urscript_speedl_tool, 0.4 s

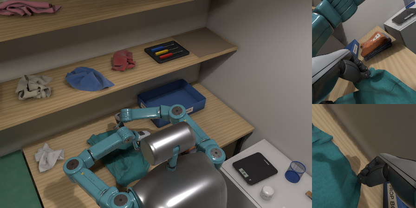R -165 1248 1236, 11 99 11, -54 -4 84, 0, tips 16 40 125, 22 50 126, 4 45 124. L -5 1204 1047, 15 98 11, -66 18 -73, 0, tips 12 -41 124, 21 -46 124, 3 -51 125. Base. Camera 1311, 3 65 76, 100 -4 0

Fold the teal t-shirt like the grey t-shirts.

speedl(in_tool([0.053, -0.002, -0.023, -0.08, -0.23, 0.00]), a=5) # right
rq_move(254) # right
set_thumb([0.000, 0.000, 0.000]) # right
set_index([0.000, 0.000, 0.000]) # right
set_middle([0.000, 0.000, 0.000]) # right
speedl(in_tool([-0.021, 0.094, -0.038, 0.26, 0.06, 0.00]), a=5) # left
rq_move(255) # left
set_thumb([0.000, 0.000, 0.000]) # left
set_index([0.000, 0.000, 0.000]) # left
set_middle([0.000, 0.000, 0.000]) # left
set_base([0.000, 0.000, 0.000])
